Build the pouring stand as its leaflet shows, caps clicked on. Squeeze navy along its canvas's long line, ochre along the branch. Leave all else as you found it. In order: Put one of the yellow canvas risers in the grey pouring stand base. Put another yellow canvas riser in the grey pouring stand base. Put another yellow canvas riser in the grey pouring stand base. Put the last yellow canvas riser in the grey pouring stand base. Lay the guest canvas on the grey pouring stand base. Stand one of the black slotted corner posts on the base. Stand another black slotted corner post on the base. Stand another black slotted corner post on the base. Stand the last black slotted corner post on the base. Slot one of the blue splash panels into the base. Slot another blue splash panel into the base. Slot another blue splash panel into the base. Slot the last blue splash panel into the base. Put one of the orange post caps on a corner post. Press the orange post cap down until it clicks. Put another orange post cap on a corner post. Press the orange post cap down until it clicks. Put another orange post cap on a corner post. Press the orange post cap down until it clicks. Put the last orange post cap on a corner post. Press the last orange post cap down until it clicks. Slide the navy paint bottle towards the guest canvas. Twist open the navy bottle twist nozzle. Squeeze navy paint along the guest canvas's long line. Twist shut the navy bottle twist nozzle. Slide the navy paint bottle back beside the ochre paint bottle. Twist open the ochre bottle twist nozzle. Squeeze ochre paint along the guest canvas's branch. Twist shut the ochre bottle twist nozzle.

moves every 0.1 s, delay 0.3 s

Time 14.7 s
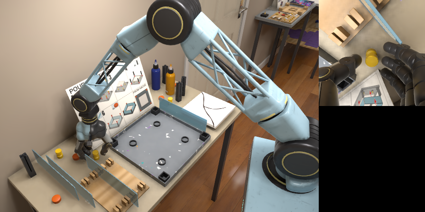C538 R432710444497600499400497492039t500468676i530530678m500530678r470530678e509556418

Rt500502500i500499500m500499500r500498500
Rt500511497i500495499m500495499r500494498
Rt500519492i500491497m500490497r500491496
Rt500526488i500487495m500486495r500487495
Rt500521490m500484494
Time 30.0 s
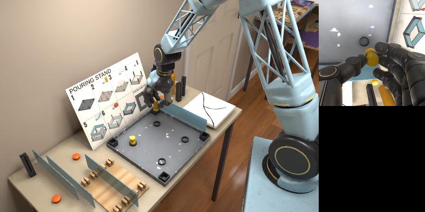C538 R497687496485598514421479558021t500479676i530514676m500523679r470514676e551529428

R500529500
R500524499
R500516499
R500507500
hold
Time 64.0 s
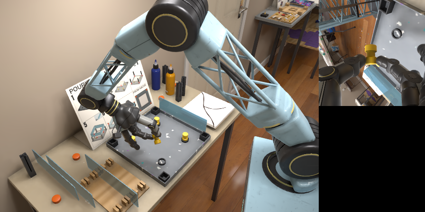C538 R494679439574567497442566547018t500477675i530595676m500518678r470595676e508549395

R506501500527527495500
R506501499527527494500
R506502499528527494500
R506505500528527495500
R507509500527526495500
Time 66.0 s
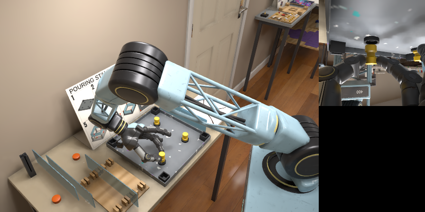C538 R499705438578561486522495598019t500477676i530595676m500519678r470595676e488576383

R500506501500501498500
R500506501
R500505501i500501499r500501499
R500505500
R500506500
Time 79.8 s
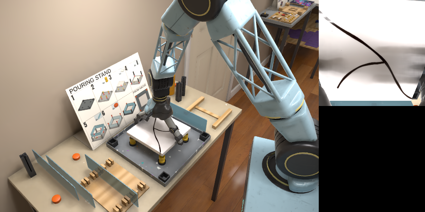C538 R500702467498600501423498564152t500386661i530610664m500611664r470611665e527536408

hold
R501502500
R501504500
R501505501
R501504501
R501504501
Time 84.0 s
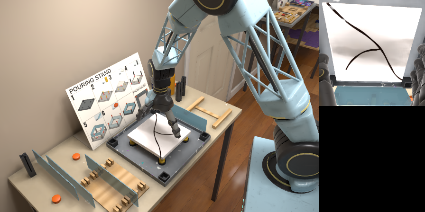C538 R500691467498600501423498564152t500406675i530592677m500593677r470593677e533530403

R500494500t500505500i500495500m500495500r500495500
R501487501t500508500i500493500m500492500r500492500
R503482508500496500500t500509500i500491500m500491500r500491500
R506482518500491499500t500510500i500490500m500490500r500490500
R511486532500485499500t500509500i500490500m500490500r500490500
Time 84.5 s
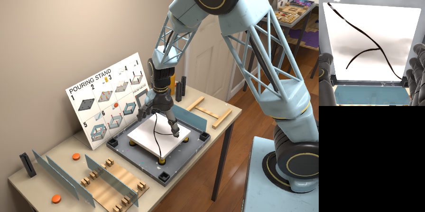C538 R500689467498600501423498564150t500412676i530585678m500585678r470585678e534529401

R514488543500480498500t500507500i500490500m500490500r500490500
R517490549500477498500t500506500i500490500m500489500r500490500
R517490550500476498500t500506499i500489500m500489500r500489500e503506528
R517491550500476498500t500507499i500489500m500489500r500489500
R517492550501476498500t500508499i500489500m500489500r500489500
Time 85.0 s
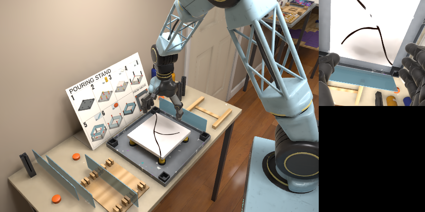C538 R506681484500600500408500540121t500425677i530569678m500569678r470569679e539529410

R517493550501476498500t500509500i500489500m500489500r500489500
R517495550501476498500t500509500i500489500m500489500r500489500
R517496550501476498500t500510500i500489500m500488500r500489500
R516497550501476498500t500510500i500488500m500488500r500489500
R517498550501476498500t500511500i500488500m500488500r500489500e504514531
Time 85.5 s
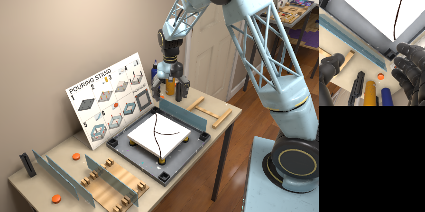C538 R514678509503600501400504497093t500435676i530552678m500552678r470552678e541533426

R517499551501476498500t500510500i500488500m500489500r500489500
R516501549501476498500t500510500i500489500m500489500r500488500
R516500547501477498500t500510500i500489500m500490500r500488500
R513500537501482499500t500511500i500494500m500495500r500494500
R508500525501488499500t500512500i500496500m500496500r500495500
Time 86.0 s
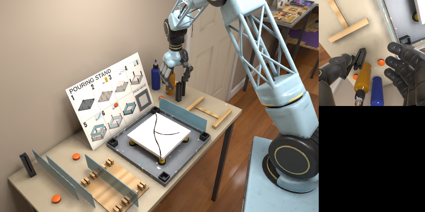C538 R523677535506600503411507455062t500450676i530535678m500534678r470536679e544540442

R504500512501494500500t500512500
R501499504m500499500r500499500
Rt500503499i500497499m500497499r500498499
Rt500502500i500499500m500499500r500500499
R500501499t500504500
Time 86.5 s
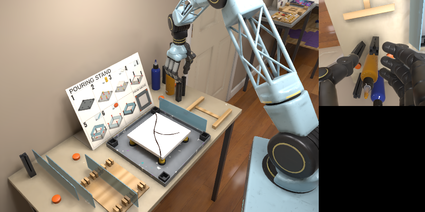C538 R527677547507600505422508438039t500465676i530528678m500528678r470527679e548544450

R499509499t500505499i500498500m500499500r500498500
R499519499500500499500t500501500i500501500m500501500r500500501
R498526499t500502500i500501500
R499526500m500501500r500501500
R500521500
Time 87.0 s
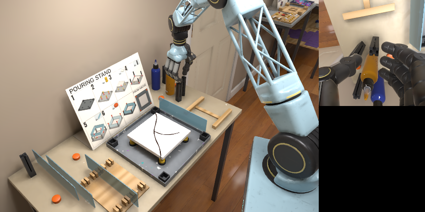C538 R527680546507600505421509439034t500469676i530526678m500526678r470526678e547545451

R501517500e493508505
R500510499e495505502
R500504499
hold
Rt500501500i500499500m500499500r500499500
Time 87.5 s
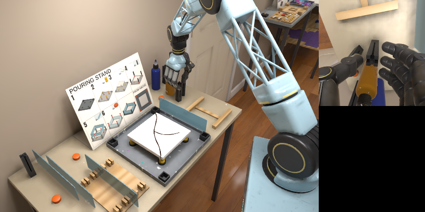C538 R527690546508600505422509439034t500471676i530527678m500527678r470527678e544549454

Rt500504500i500495500m500496500r500496500
Rt500508500i500492500m500492500r500492500
R500500500t500510500i500495500m500490500r500495500
Rt500505500i500494500m500495500r500495500
Rt500502499i500498499m500499499r500499499
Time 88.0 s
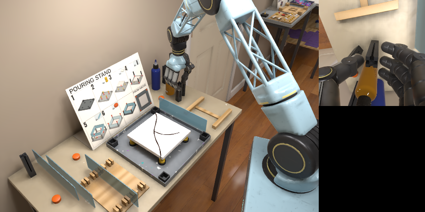C538 R526691546507600505422509439027t500474676i530523678m500524678r470523678e543550455

Rt500512495i500494498m500493497r500494498
Rt500521490i500490496m500487495r500490496
Rt500525488i500488495m500484494r500488495
Rt500521490m500481493r500492497
Rt500517493m500475492r500495499
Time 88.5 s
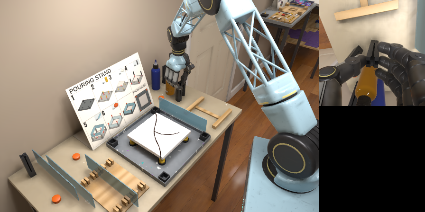C538 R526691546507600505422509439019t500480675i530517677m500522678r470517677e543550455

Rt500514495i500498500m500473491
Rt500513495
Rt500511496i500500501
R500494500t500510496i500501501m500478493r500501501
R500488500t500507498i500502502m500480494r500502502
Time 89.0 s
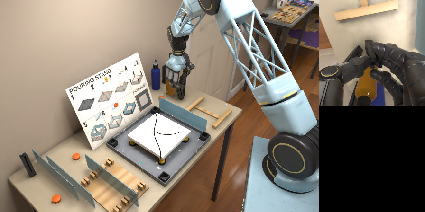C538 R526691546507600505422509439017t500487673i530506673m500527680r470506673e543550455

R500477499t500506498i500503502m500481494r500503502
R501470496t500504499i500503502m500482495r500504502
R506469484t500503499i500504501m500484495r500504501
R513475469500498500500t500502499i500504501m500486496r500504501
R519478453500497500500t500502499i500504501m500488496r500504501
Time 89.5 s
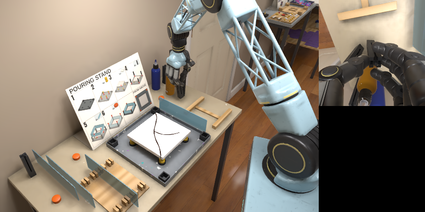C538 R526685546507600505421509439018t500484674i530508675m500526680r470508675e545548453

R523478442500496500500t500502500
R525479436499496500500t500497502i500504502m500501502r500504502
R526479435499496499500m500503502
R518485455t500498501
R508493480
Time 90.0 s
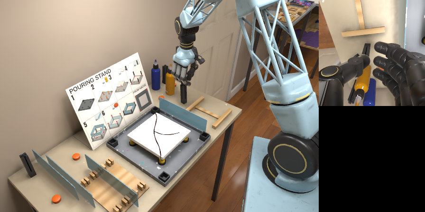C538 R534672525506600506424509435006t500484675i530513677m500513676r470514677e554532437

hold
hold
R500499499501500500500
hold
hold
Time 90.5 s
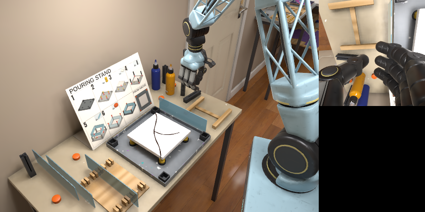C538 R541667511507600506426509433011t500482676i530516678m500516678r470516678e563522423

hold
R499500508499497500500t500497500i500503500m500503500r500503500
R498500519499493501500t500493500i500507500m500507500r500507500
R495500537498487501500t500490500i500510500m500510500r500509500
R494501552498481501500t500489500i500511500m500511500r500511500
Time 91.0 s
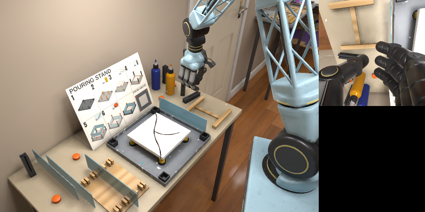C538 R540667510507600507426510433011t500482676i530516678m500516678r470516678e563522422

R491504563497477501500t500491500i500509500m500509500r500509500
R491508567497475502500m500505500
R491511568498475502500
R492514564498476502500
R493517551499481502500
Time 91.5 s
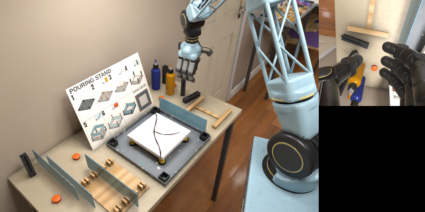C538 R537668534504600504449505414037t500470676i530529678m500529678r470529678e561530438

R495519536500486502500e499528532
R497519518501492501500
R498517506
R500511500
R501504499
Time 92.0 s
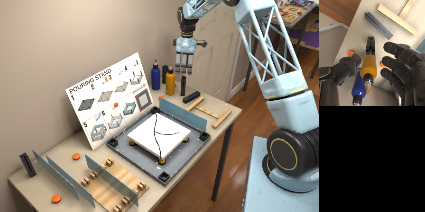C538 R533677560501600500482500402039t500468676i530530678m500530678r470531678e561549464

hold
hold
R500510499500501500500
R500520498
R500527498
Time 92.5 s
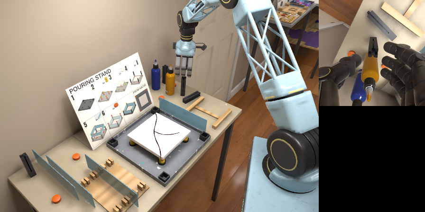C538 R533680560501600501482502402039t500468676i530531678m500530678r470531678e561550465

R499525499
R500520499
R500515500
R500508500
hold
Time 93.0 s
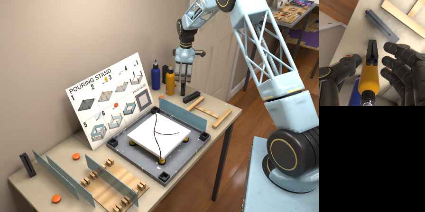C538 R533691560501600501481501402039t500468676i530531678m500530678r470531678e559554468

hold
Rt500503500i500498500m500498500r500498500
Rt500506500i500495500m500495500r500495500
Rt500509500i500491500m500492500r500491500
Rt500511500i500489500m500490500r500489500
Rt500506500i500495500m500494500r500495500
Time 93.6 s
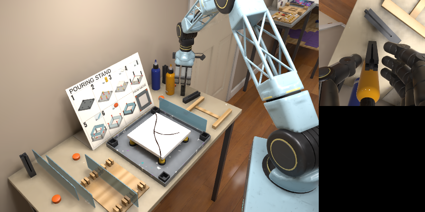C538 R533693560501600501481501402037t500469676i530530678m500529678r470530678e559555469

Rt500506500i500495500m500495500r500495500
Rt500503498i500499499m500498499r500499499
Rt500507497i500497499m500496498r500497499
Rt500511495i500495498m500493497r500495498
Rt500511495m500491497
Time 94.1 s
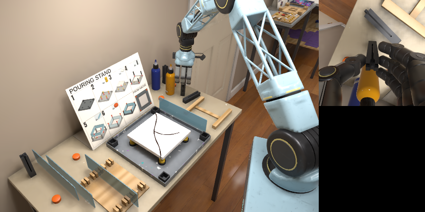C538 R533693560501600501481501402021t500478677i530519678m500522679r470519678e559555469

Rt500510497i500496499m500490497r500496499
Rm500489497
Rt500508498
Ri500499500m500487496r500499500
Rt500508497i500499500r500499500
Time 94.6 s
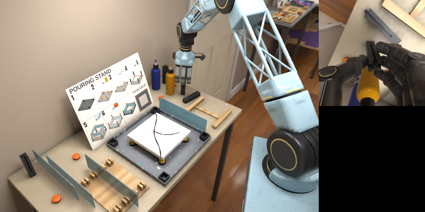C538 R533693560501600501481501402019t500482674i530514676m500524679r470514676e559555469

R500498500
R500493500
R500486500
R500476499
R501470496500501500500
R505471483500503500500
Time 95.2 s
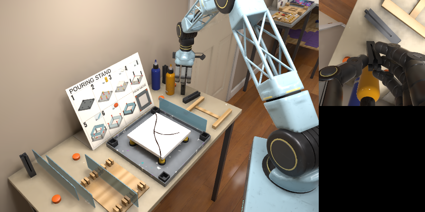C538 R533692560501600501481501402019t500482675i530513676m500524679r470513676e559554468

R510477467500504500500e504471471
R514480450499506500500m500486496r500499500
R516480440499507500500
R518480435499508500500
R519480434500508500500
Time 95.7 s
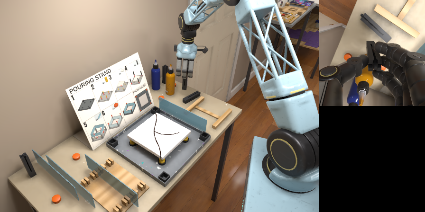C538 R536679551500600502477502403019t500482675i530513676m500524679r470513676e562541456

R518481434499508499500
R518481434499508499500
R516483434498509499500
R515485432498510500500
R511490431499513500500
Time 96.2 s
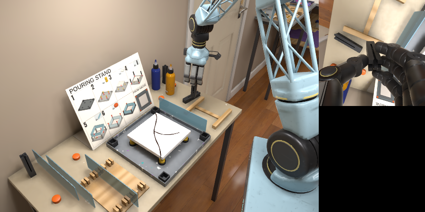C538 R545669518500600502464502407019t500482675i530513676m500524679r470512676e572523430

R507495432499515499500i500499500m500485495
R503503439498514499500
R502510450498512499500
R502518467499509500500
R501524482499505500500
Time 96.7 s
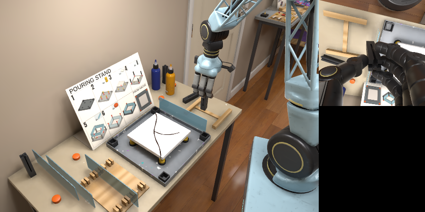C538 R551664487500600503447502415019t500482675i530512676m500524679r470512676e581514408

R500529493
R499530499
R499526500
R500521500
R500512500
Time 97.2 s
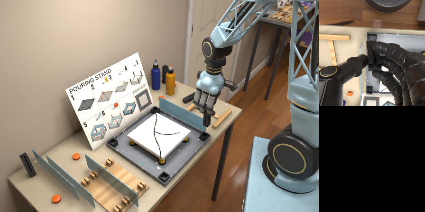C538 R551674471501600501436502423019t500482675i530512676m500524679r470512676e581513405

hold
hold
hold
R501500500
R502502501497500502500
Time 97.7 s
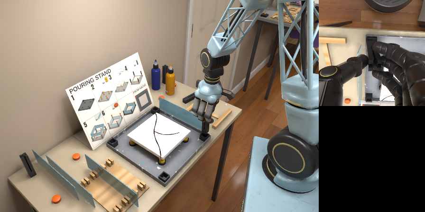C538 R551682471501600501436501423019t500482675i530512676m500524679r470512676e576516413

R503503502494500505500
R504504504494500506500t500507498m500484495
R503504503495499505500
R501504501
R500505500
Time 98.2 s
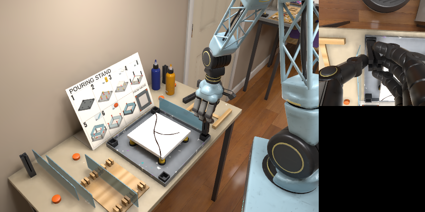C538 R552683471498600497436496423019t500482675i530512676m500524679r470512676e577516415

R500506500
R500506500
R500506500
R500506500
R500505499t500508498
